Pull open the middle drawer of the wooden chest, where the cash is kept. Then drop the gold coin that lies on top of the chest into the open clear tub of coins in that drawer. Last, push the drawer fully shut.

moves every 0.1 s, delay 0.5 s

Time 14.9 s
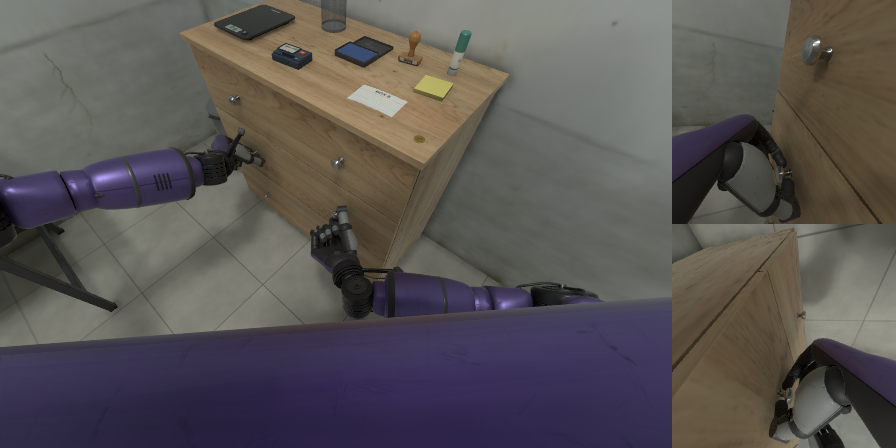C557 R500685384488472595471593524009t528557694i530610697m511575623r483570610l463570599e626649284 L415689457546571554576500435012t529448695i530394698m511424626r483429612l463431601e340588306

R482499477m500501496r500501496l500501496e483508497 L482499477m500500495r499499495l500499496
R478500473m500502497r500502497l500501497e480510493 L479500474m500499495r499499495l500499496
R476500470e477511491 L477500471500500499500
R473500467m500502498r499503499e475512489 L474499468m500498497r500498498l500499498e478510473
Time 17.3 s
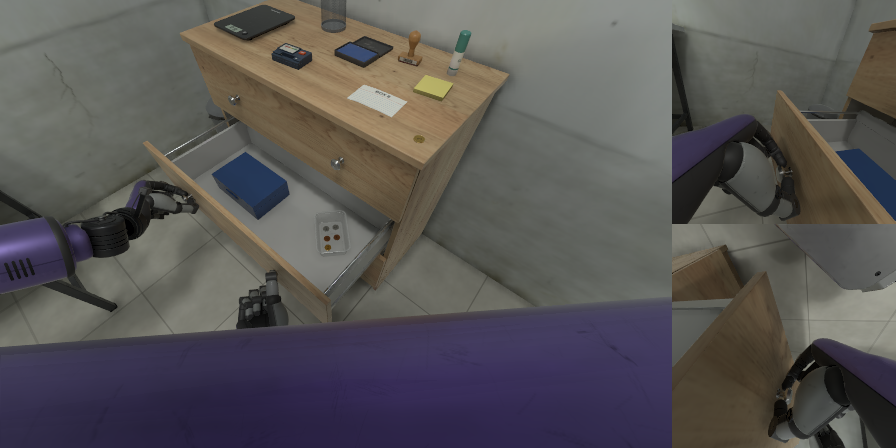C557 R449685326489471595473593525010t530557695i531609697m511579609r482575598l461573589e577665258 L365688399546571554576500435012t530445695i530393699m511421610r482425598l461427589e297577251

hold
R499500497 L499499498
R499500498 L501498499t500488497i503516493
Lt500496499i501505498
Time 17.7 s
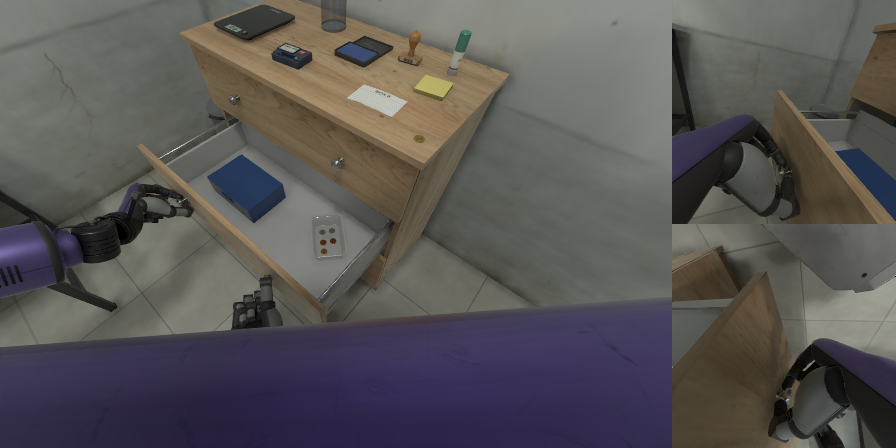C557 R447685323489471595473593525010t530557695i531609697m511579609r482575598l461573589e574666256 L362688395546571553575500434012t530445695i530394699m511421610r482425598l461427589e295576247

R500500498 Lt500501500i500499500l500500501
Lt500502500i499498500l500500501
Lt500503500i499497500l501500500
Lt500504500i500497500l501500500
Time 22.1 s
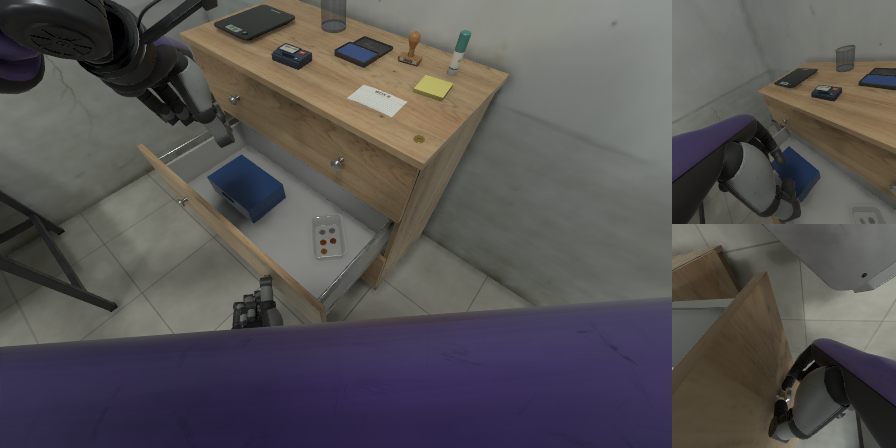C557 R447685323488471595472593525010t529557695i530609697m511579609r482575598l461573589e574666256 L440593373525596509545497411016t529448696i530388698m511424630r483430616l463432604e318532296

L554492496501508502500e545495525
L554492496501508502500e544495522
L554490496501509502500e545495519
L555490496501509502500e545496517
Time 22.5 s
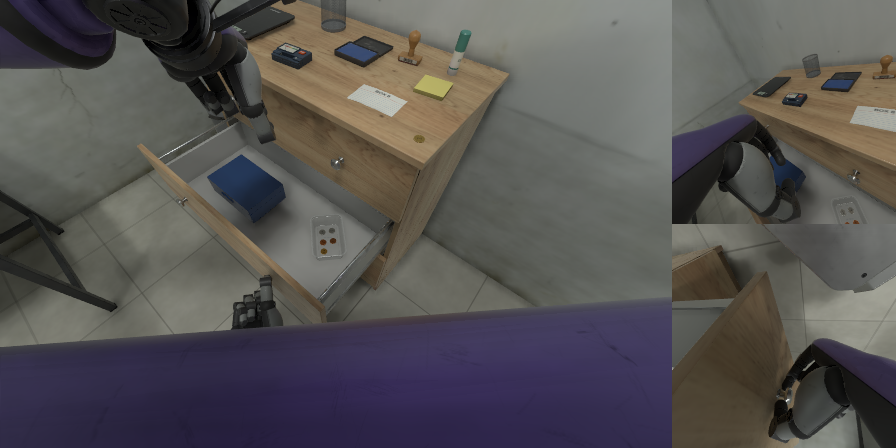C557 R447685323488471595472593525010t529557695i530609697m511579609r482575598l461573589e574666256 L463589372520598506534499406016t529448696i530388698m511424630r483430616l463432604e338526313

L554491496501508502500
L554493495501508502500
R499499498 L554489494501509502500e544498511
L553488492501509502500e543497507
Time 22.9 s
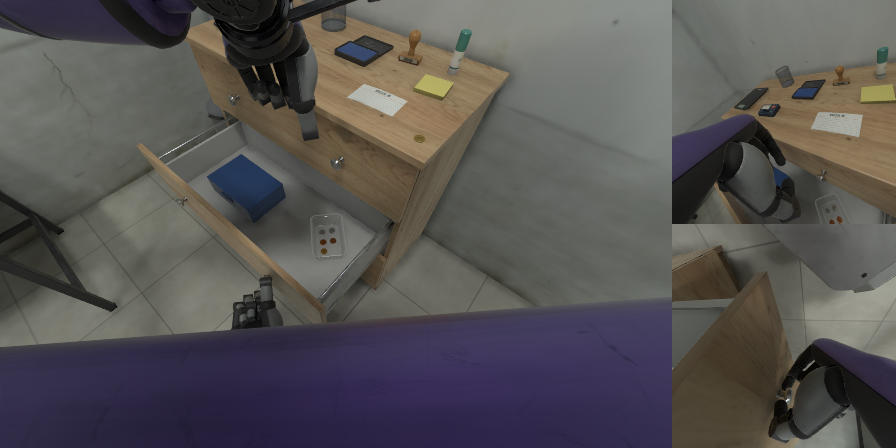C557 R447685323488471595472593525010t529557695i530609697m511579609r482575598l461573589e574666256 L487586370514599504523500403016t529448696i530388698m511424630r483430616l463432604e361519325

L552489492501509502500e543497505
L549490491501509502500e539498503
L545489492502509501500
L535492492502508501500
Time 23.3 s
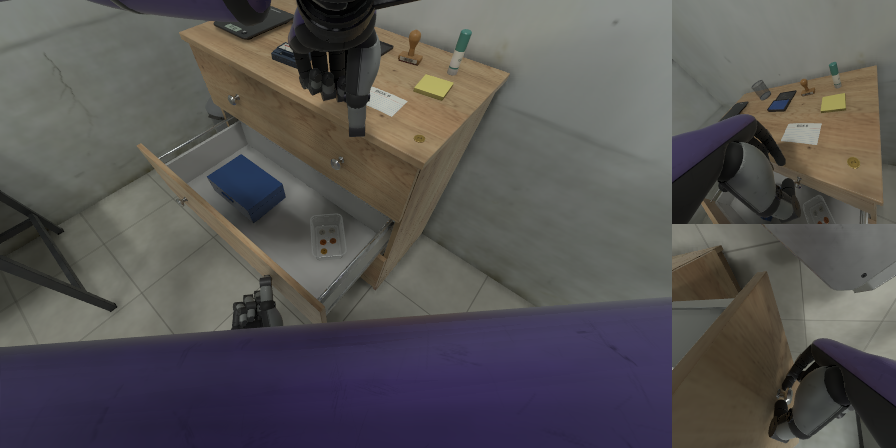C557 R447685323488471595472593525010t529557695i530609697m511579609r482575598l461573589e574666256 L511583368508600501510500401016t529448696i530388698m511424630r483430616l463432604e384514331

L525494495501505500500e516495498
L513496497501503498500e502497499
Le491505502
hold
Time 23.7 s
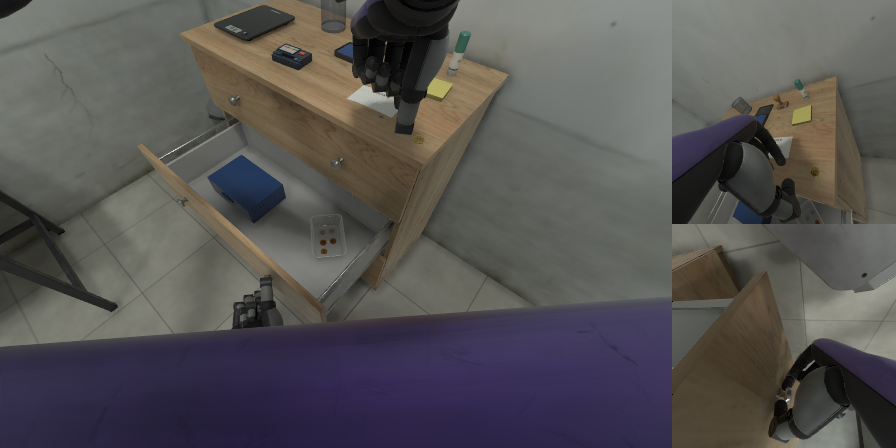C557 R447685323488471595472593525010t529557695i530609697m511579609r482575598l461573589e574666256 L532579365501600499496499400016t529448696i530388698m511424630r483430616l463432604e407509333

hold
hold
L499498500
L499498500
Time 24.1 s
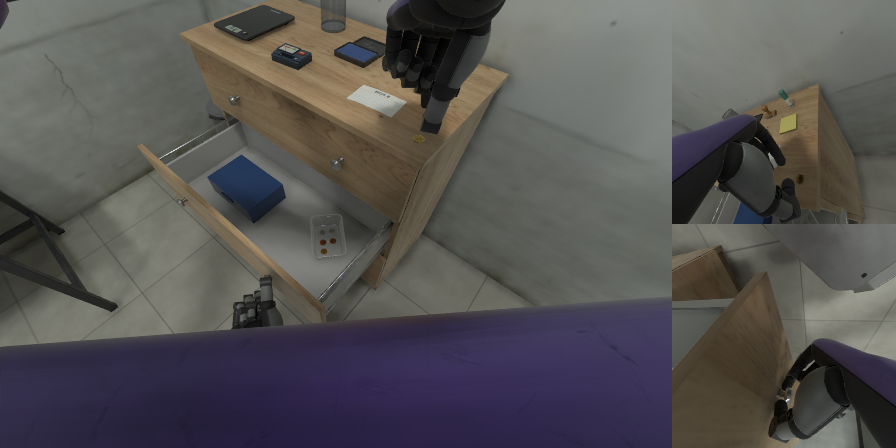C557 R447685323488471595472593525010t529557695i530609697m511579609r482575598l461573589e574666256 L542577363498600499489499401016t529448696i530388698m511424630r483430616l463432604e418504332

L499498500
hold
hold
hold
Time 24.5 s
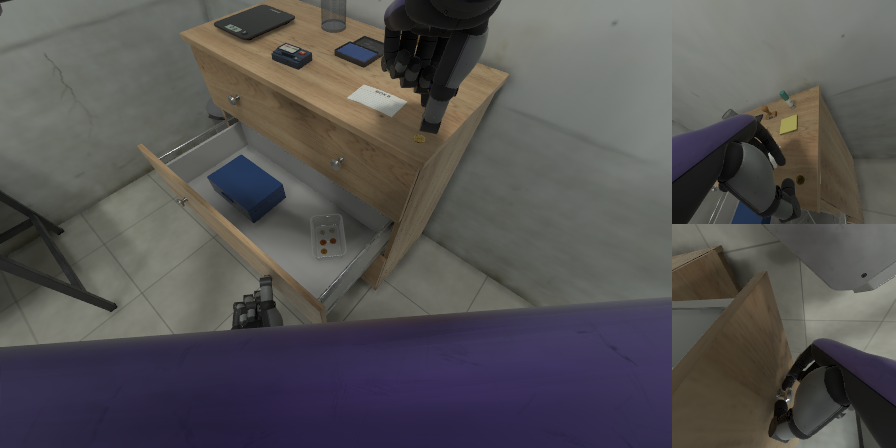C557 R447685323488471595472593525010t529557695i530609697m511579609r482575598l461573589e574666256 L542577363500600500489500401016t529448696i530388698m511424630r483430616l463432604e417504332

L501510499
L502520500
L502526500
L501524500e500517505
L501519499
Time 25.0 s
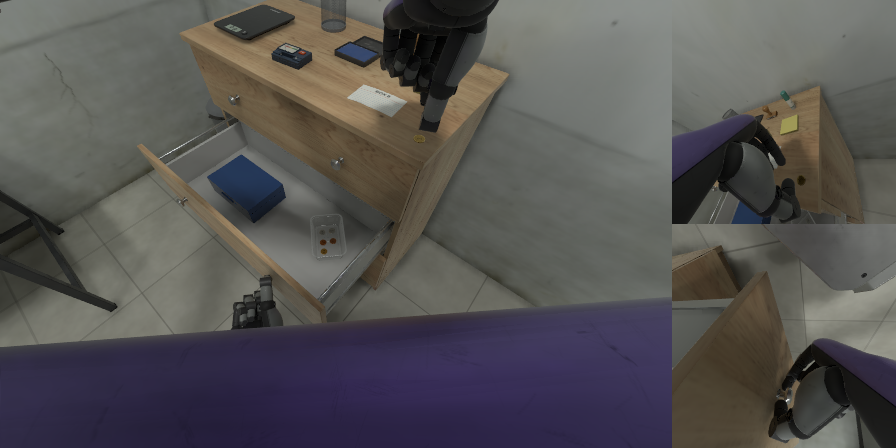C557 R447685323488471595472593525010t529557695i530609697m511579609r482575598l461573589e574666256 L541576363500600500489500401016t529448696i530388698m511424630r483430616l463432604e416504332

L501514499
L500511499
L500510499
L500506499
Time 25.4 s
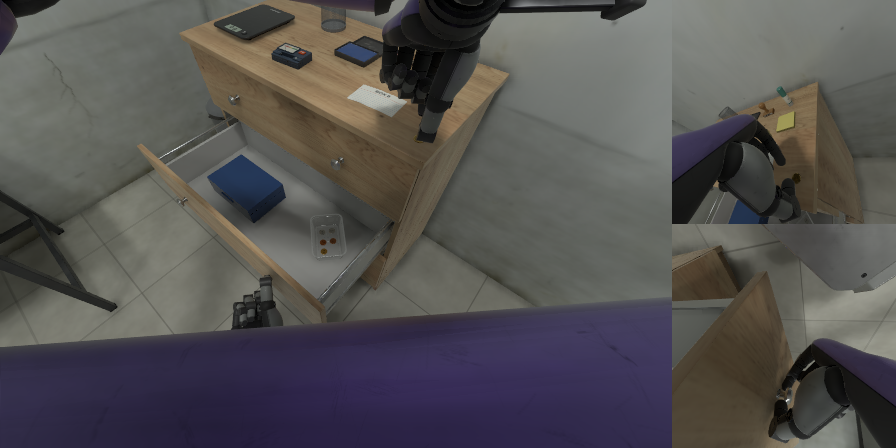C557 R447685323488471595472593525010t529557695i530609697m511579609r482575598l461573589e574666256 L542584364500600500489500401016t529448696i530388698m511424630r483430616l463432604e417509333

Li499499501
hold
L500501498i499499502
hold
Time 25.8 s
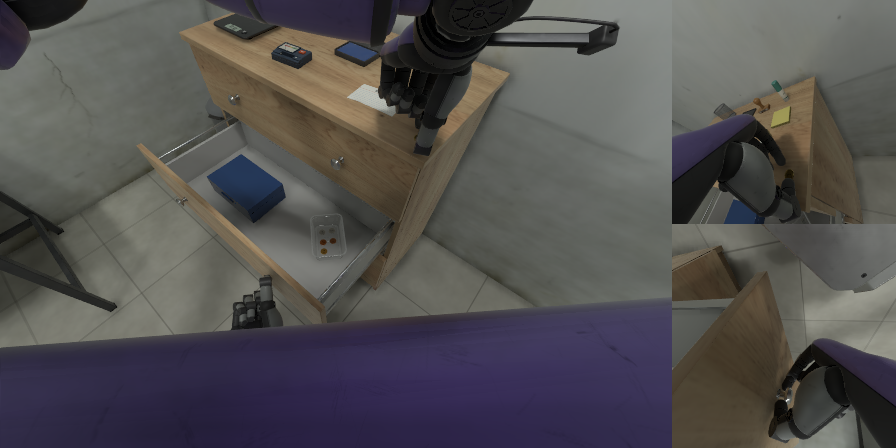C557 R447684323488471595472593525010t529557695i530609697m511579609r482575598l461573589e574666256 L542591364500600500489500401016t529448696i530388698m511424630r483430616l463432604e417511334

L500503498
L500504498t500495500i500503501
L500504498t500494500i500504501
hold
Li500504501
L500504497t500499500i500504501
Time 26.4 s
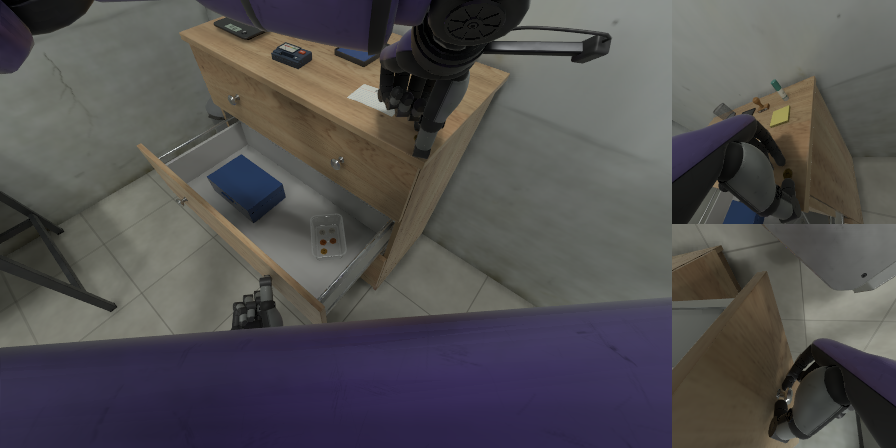C557 R447685323488471595472593525010t529557695i530609697m511579609r482575598l461573589e574666256 L542592364500600501489501401016t529448696i530388697m511424630r483430616l463432604e417512334

Lt500499500
Lt500498500i500504501
Lt500497500i500504501
Lt500497500
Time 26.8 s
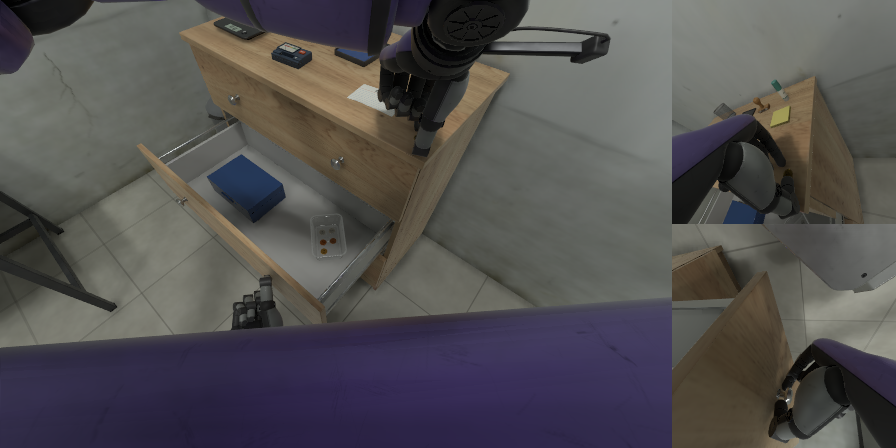C557 R447685323488471595472593525010t529557695i530609697m511579609r482575598l461573589e574666256 L542592364501600501490501401008t529442696i530392697m511424630r483430616l463432604e417512334

L500504497t500497500i500504501
Lt500497500
Lt500497500i500503501
Lt500502500i500499501
Lt500499499i500502500m499499499r500500498l500500499
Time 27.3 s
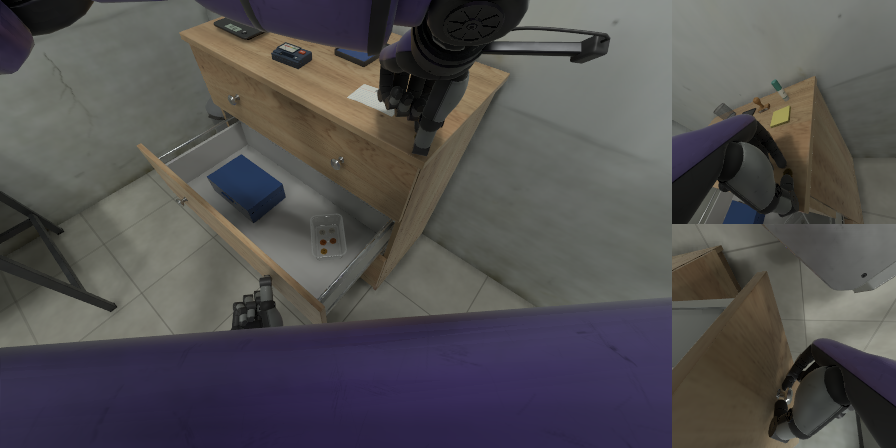C557 R447684323488471595472593525010t529557695i530609697m511579609r482575598l461573589e574666256 L542592364501600501490501401004t529440696i530395697m511424630r483430616l463432604e417512334

Lt501496497i501505498m500500495r500500495l501499495
L500504497t501492497i501507498m500501494r500500495
L500503497t501493497i501507498m500500494r500500495l502499496
Rt501517494r500501499 L500500497m500500494r500500495l501499496
L500496497m500500494r500499495l501499496
L500492498m500500495r500499495l500499496
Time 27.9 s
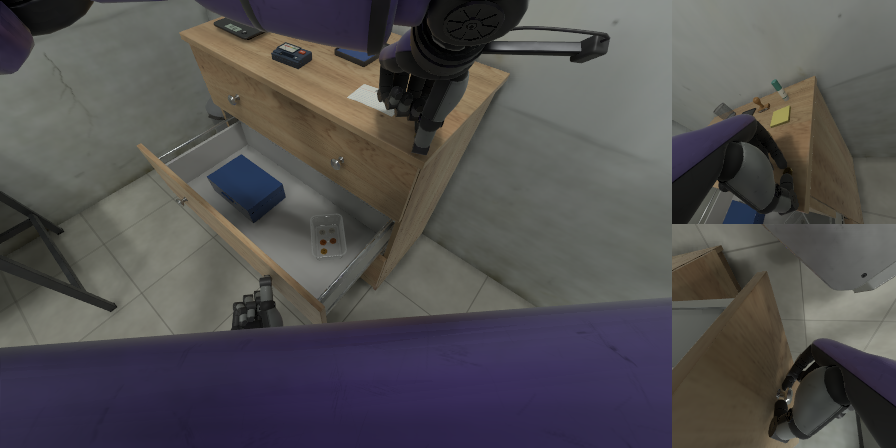C557 R447684323488471595472593525010t529557695i530609697m511579609r482575598l461573589e574666256 L542592364501600501490501401002t529438696i531397697m511424630r483430615l463432604e417512334

L500489499t501494498i501506498m500500495r499499495l500499496
L500487499t500497499i500504499m500500495r499499495l500499496
L500486499i500503499m500499495r499499496l500499496e499496499
L500484499m500498497r500498497l500499498
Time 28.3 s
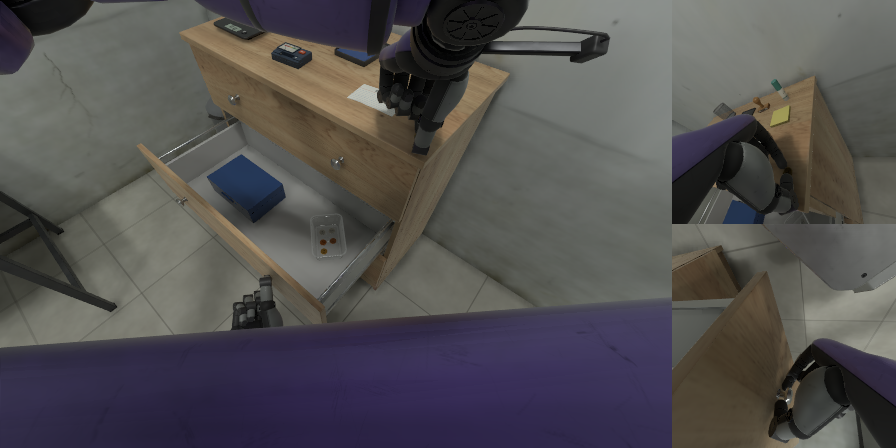C557 R447684323488471595472593525010t529557695i530609697m511579609r482575598l461573589e574666256 L542592364500600500489500401001t529438695i531397697m511424622r483430609l464430598e417512334

L501483498r500497498
L500490498
L500496499i501504498m500499499r499498499l500500499
Li501503498
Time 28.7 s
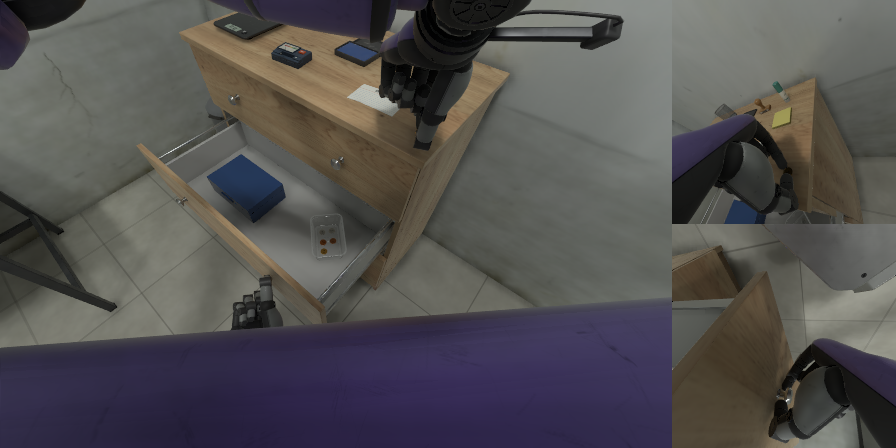C557 R447684323488471595472593525010t529557695i530609697m511579609r483575598l461573589e574666256 L542588364500600500489500401001t529438695i531398698m511424615r483429603l463429593e417511333

Ll501500500
Lm500500501
Lr500500501
hold
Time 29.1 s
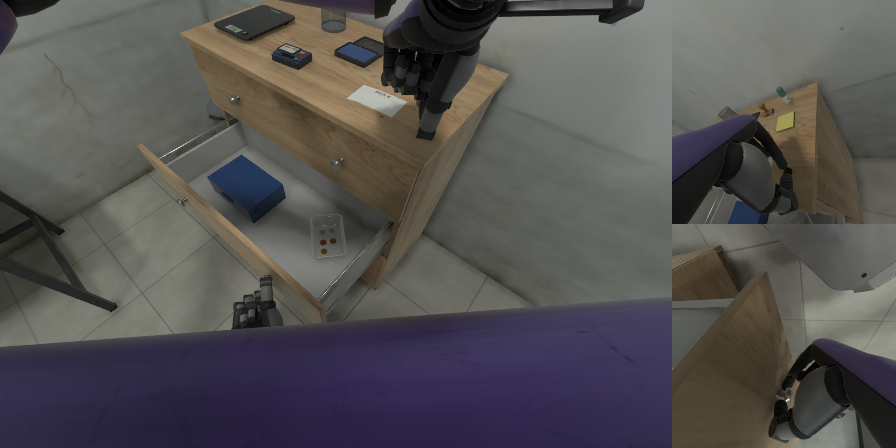C557 R447685323488471595472593525010t529557695i530609697m511579609r483575598l461573589e574666256 L542583364500600500489500401002t529438695i531398698m511422612r483426600l462428591e417508333

L501500498
hold
hold
hold
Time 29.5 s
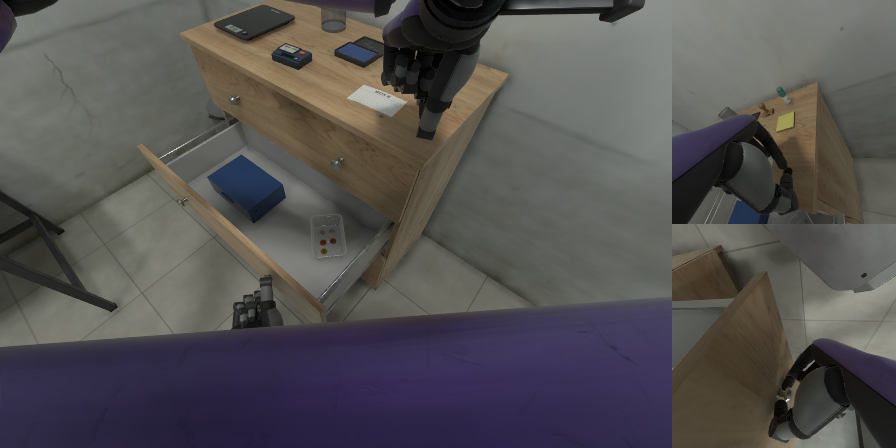C557 R447685323488471595472593525010t529557695i530609697m511579609r483575598l461573589e574666256 L542583364500600500489500401002t529438695i531398698m511422612r482426599l462428590e417508333

L495500495501496499500
L489500491502493497500
L482501487502490495500i501504498r500500499
L478502485502487495500t501496499i501505498m500500499r500499499
L476503482502485495500t501495498i501506497r500499498l500499499e486506502
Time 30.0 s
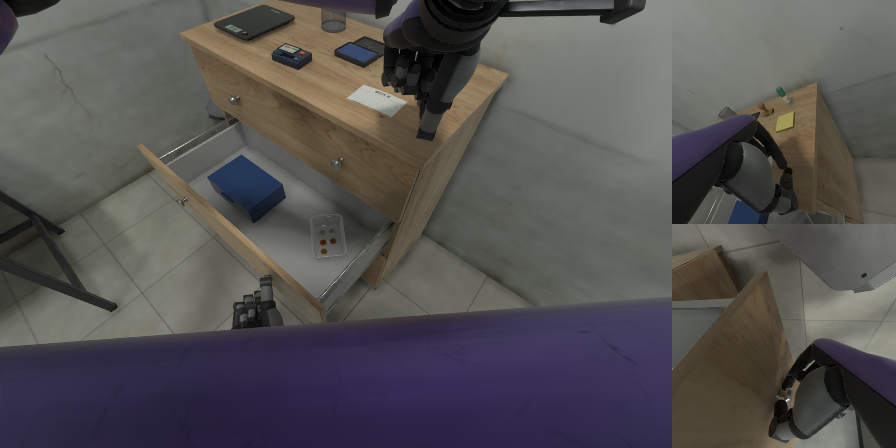C557 R447685323488471595472593525010t529557695i530609697m511579609r483575598l461573589e574666256 L542583364500600500489500401002t529438695i531398698m511422612r482426600l462428591e417508333

L474504480502484495500t501494498m500500498e489501500
L472506480501483495500t501493498i501507497e489495498
L471511481501483496500e491501500
L469521484501484497500i501508497e489513504
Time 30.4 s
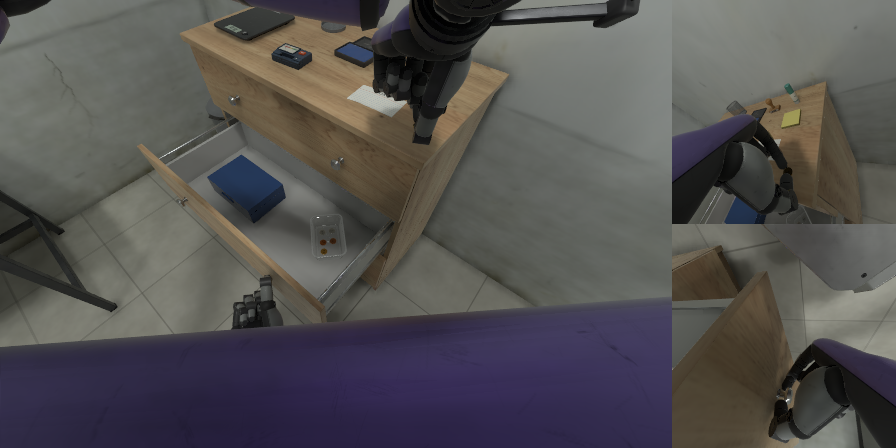C557 R447685323488471595472593525010t529557695i530609697m511579609r483575598l461573589e574666256 L538583361505600503499503400002t529438695i531398697m511422612r482426600l462428591e414508333

L468534488500485497500t501492497e489523506
L471544494500488498500
L475548499499491500500
L478549503499494501500e487535507
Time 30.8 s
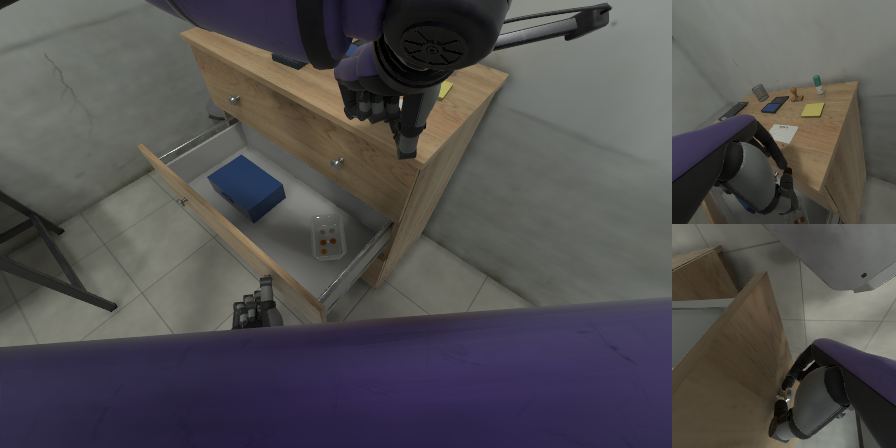C557 R447685323488471595472593525010t529557695i530609697m511579609r483575598l461573589e574666256 L527585354516598511524507403002t529438696i531398697m511422610r483425598l461427589e407506332

L480551505499496501500e487533505
L482552506499497501500t501493497r499499499l501500499e487533504
L484551507500498501500t501492497e488532503
L485550509500498500500e487532502
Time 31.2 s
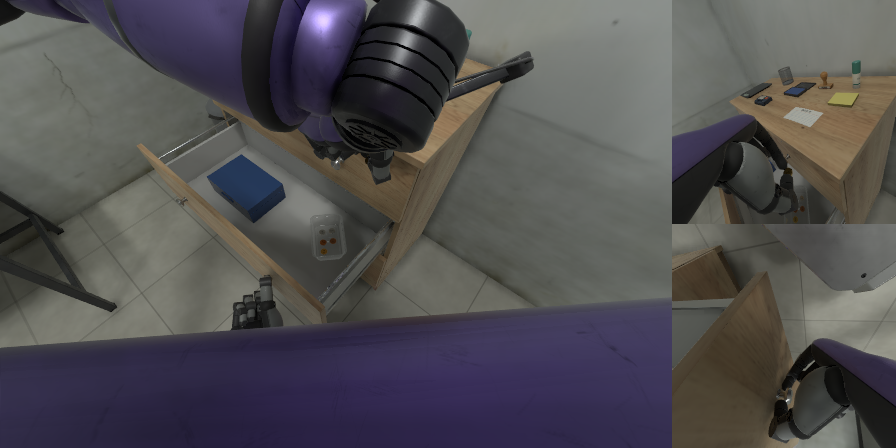C557 R447684323488471595472593524010t529557695i530609697m511579609r483575598l461573589e575666256 L514598349521596518546507411002t529438696i531398698m511422610r483425598l461427589e402513334

L486549509e487532501
L487549509e490532500
L488547509e489529500
L488546509e491530499
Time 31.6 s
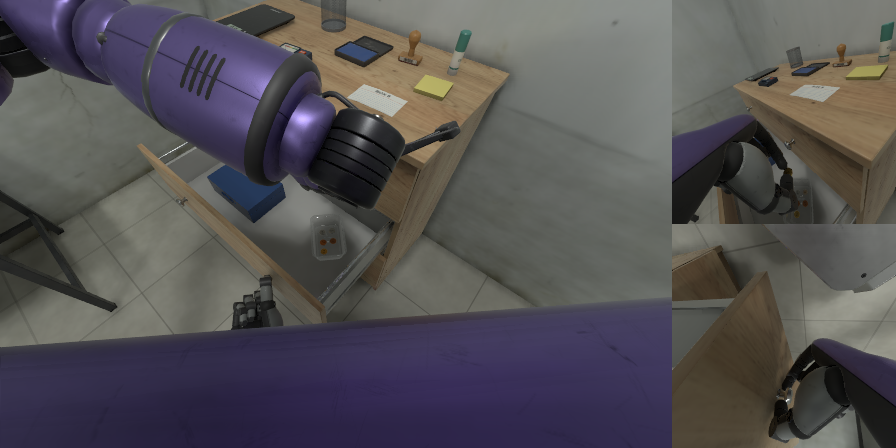C557 R447685323488471595472593524010t529557695i530609697m511579609r483575598l461573589e574666256 L505621352521596519551506414002t529438696i531398698m511422610r483425598l461427589e398527336

L489546509e491529499
L490544508e494529498
L491543507e493532497
L492541506e488544494
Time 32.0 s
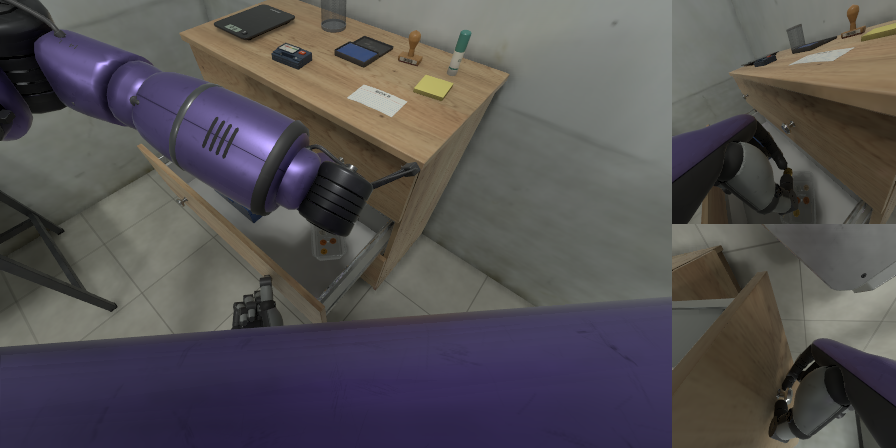C557 R447685323488471595472593524010t529557695i530609697m511579609r483575598l461573589e575666256 L499643357521596519553505415002t529438696i531398698m511422610r482424598l461427589e393539337

L493539506501500500500e482558489
L494540506e481563485
L496538505e487552485
L499536502e494543487
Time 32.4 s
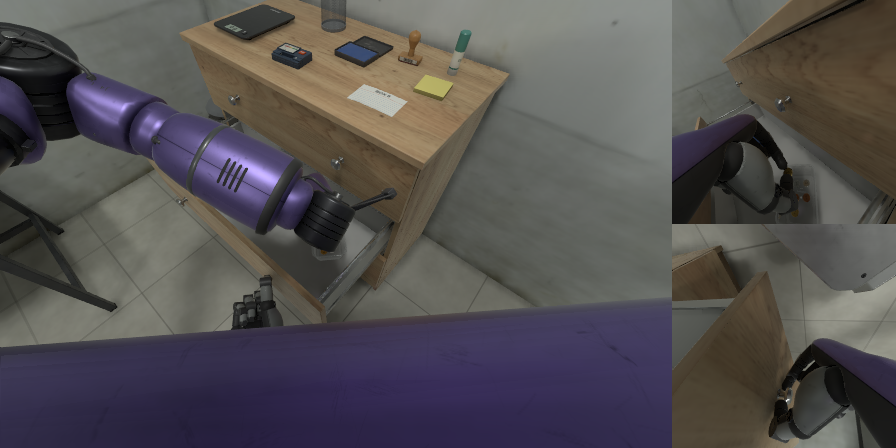C557 R447685323488471595472593524010t529557695i530609697m511579609r483575598l461573589e574666256 L495663361521596519553505415002t529438696i531398698m511422610r482424598l461427589e391550337

L502533501e496544485
L503529500e499537487
L503522500
L502511499
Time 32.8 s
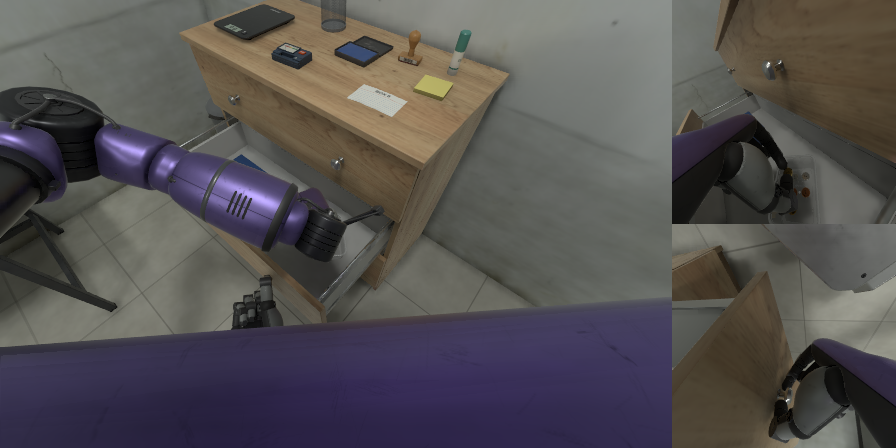C557 R447685323488471595472593524010t529557695i530609697m511579609r483575598l461573589e575666256 L492682364520596518552505415002t529438696i531398698m511422610r482424598l461427589e385571333

hold
hold
Lt501495498i501506497
Lt501497499i501504498
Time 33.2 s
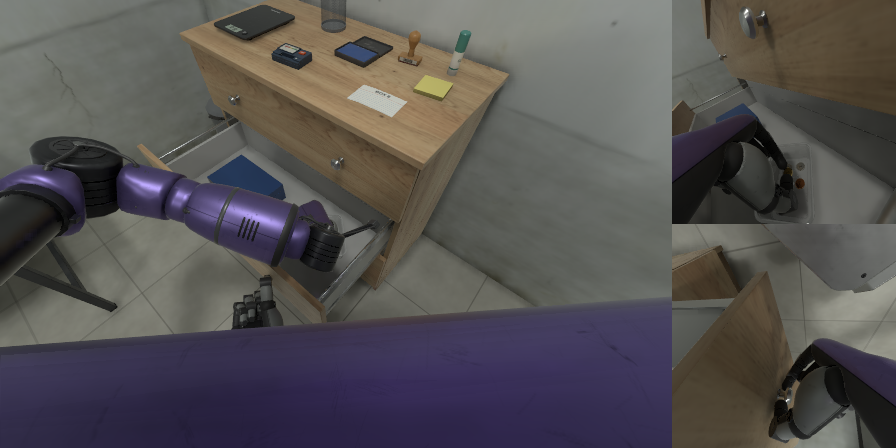C557 R447685323488471595472593524010t529557695i530609697m511579609r483575598l461573589e575666256 L492697365520596519553506415002t529438696i531398698m511422610r482424598l461427589e384587328

Lt500499500i500501500l501500500
Lt500501500i500499500l500500501
Lt500502500i500497500l500500501
Lt500504500i500496500l501500500
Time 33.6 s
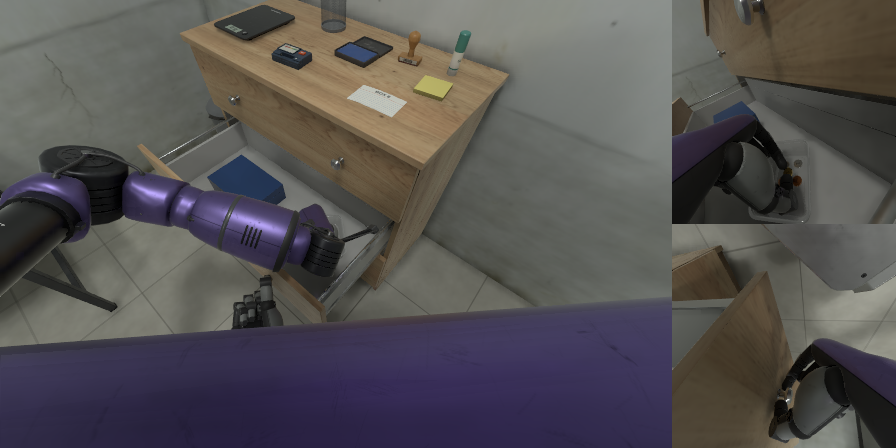C557 R447685323488471595472593525010t529557695i530609697m511579609r483575598l461573589e574666256 L492700365521596520553506415002t529438696i531398698m511422610r482424598l461427589e384590327

Lt500509500i499491500m500502507r501504504l502503504
Lm500503512r500502505l501501506
Lt500506501i499494500m500503513r500503512l501502507
Lt500502499m500500511r500501508l501501504
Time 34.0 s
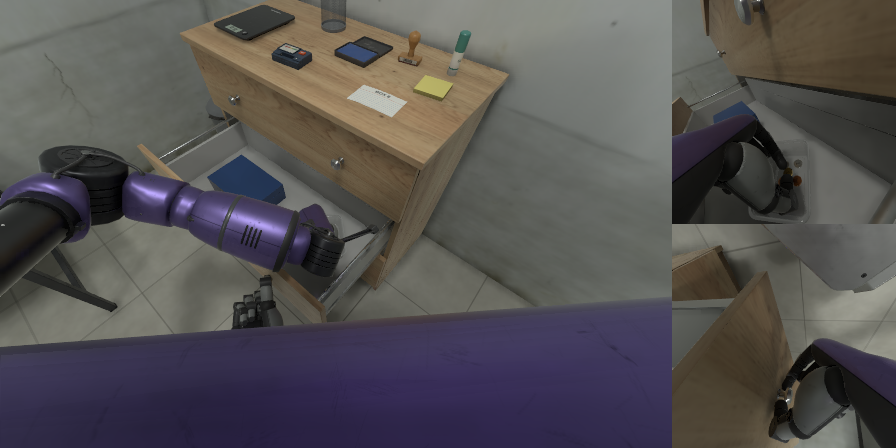C557 R447685323488471595472593525010t529557695i530609697m511579609r483575598l461573589e574666256 L492700365521596520553506415002t529439696i531398698m511422610r482424598l461427589e384590327

Lt500501499m499499508r500501504l502504506
Lm500500504r500500504l501502507
Lm500499503l501501507
L500498500r500500504l501500503
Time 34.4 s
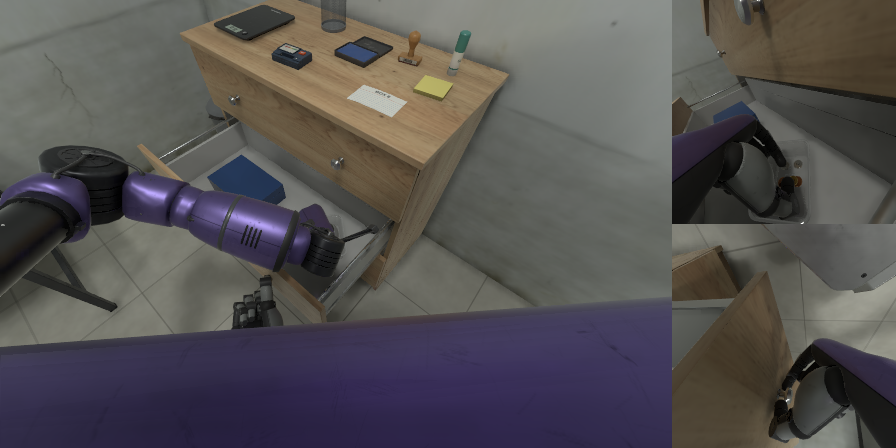C557 R447685323488471595472593525010t529557695i530609697m511579609r483575598l461573589e574666256 L492700365521596520553506415013t529446696i530390698m511424617r483427602l462429592e384590327

L499490499r500501503l501500501
L498479499e495490503
L496467498r500501502e493483505
L496459497t500504500i499496500e490479505
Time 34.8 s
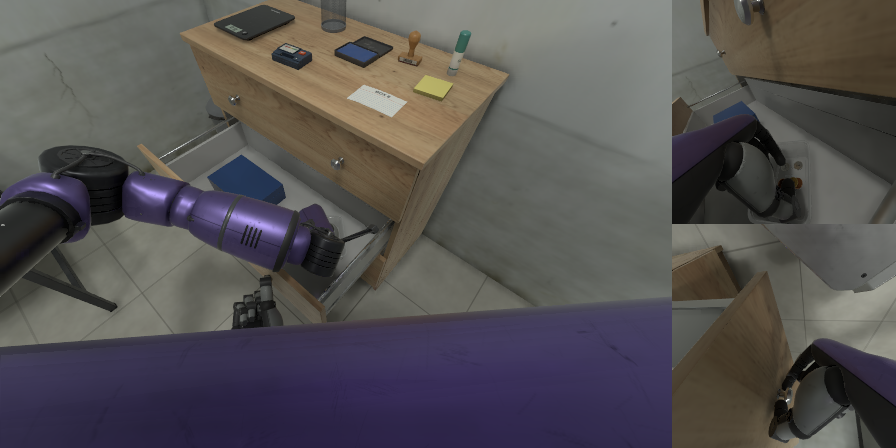C557 R447685323488471595472593525010t529557695i530609697m511579609r483575598l461573589e574666256 L492700365521596520553506415017t529448695i530387698m511424628r483429610l462432600e384590327

L495452496t499508506i497488511e489476505
L495448496t498510513i497490513e489474505
L495447494t495512515e489473504
L494447494i500497505e490473503
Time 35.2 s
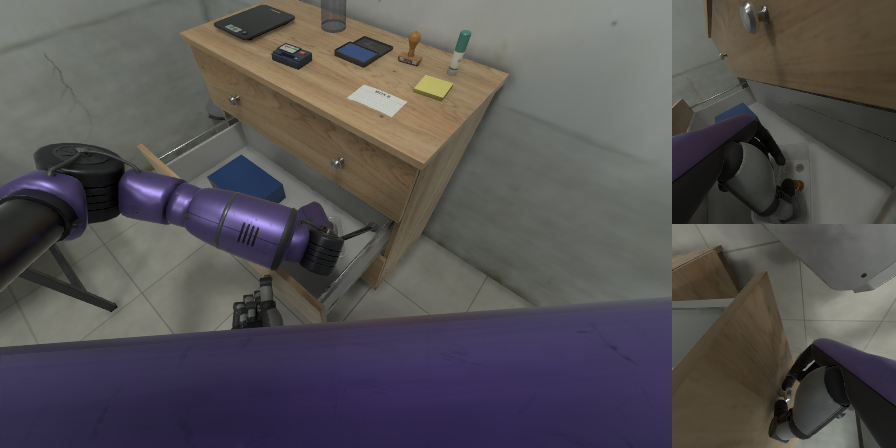C557 R447685323488471595472593525010t529557695i530609697m511579609r483575598l461573589e574666256 L492696365521596520553506415017t529449695i530387698m511424630r483429614l463432604e383588327

L494447494t499502504e490473503
L495448493t499501500e491474502
L496451493t501501499e492474502
L496456494i499500500e493477501
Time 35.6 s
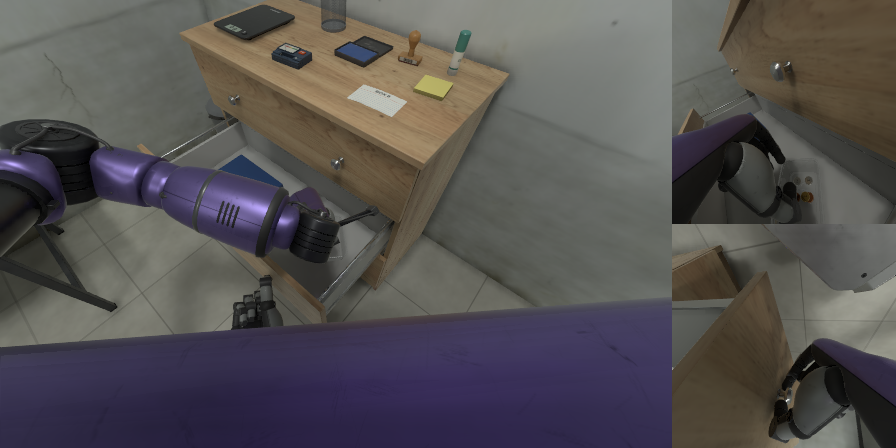C557 R447685323488471595472593525010t529557695i530609697m511579609r483575598l461573589e574666256 L489675364521596520553506415030t528456702i527376708m511423630r483430615l463432604e378577330

L496466495e494484500
L497474496e495489499
L499486497
L501495499
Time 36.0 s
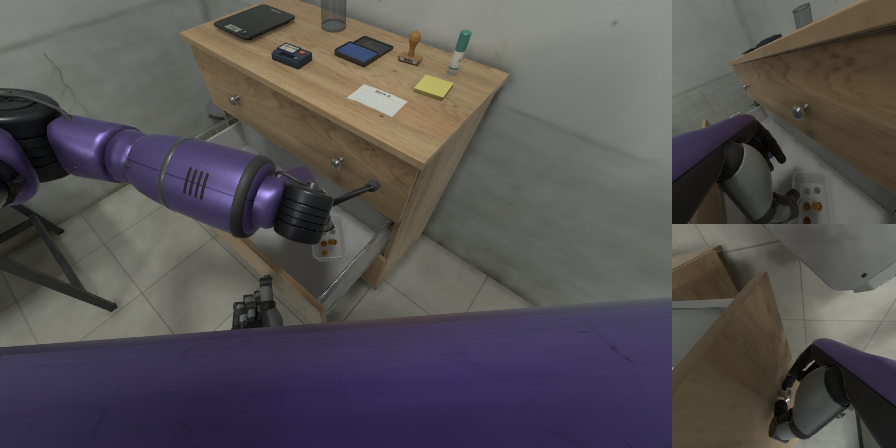C557 R447685323488471595472593525010t529557695i530609697m511579609r483575598l461573589e574666256 L487653361521596520553506415038t525462712i527373713m511423630r483430615l463432604e374565331

hold
hold
R504500503
R508500508 L500499499
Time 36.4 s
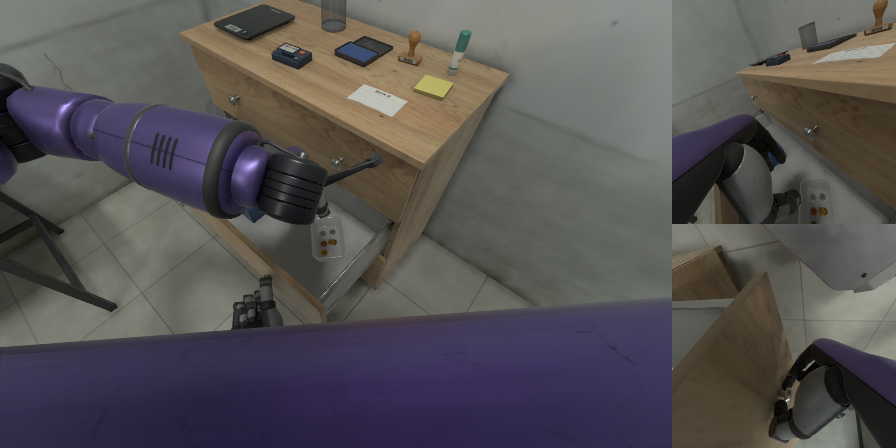C557 R447685323488471595472593525010t529557695i530609697m511579609r483575598l461573589e574666256 L485637359521596520553506415039t526464711i526373713m511423630r483430615l463432604e372556332

R514500515e512498512
R520500522e517497516
R526500529e523497518
R528500532e526496520
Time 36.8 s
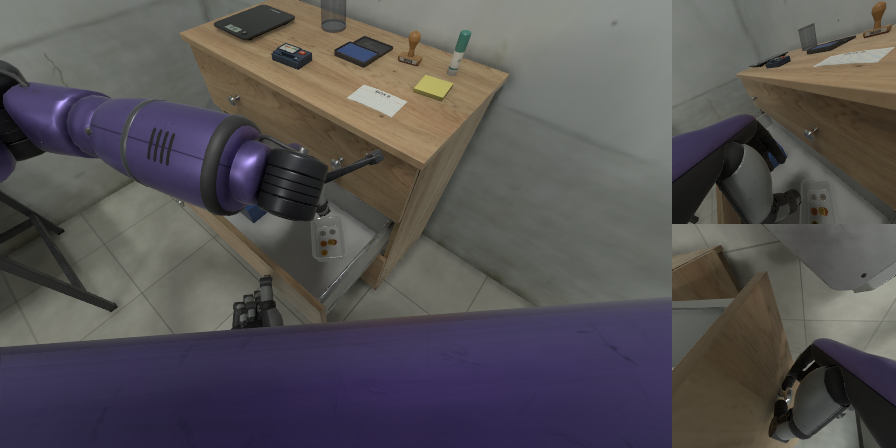C557 R447685323488471595472593525010t529557695i530609697m511579609r483575598l461573589e574666256 L485636359521596520553506415039t526464711i526373713m511423630r483430615l463432604e372555332

R532500536e529494521
R535500539e531493522
R537500542e532492523
R538500542e532491522
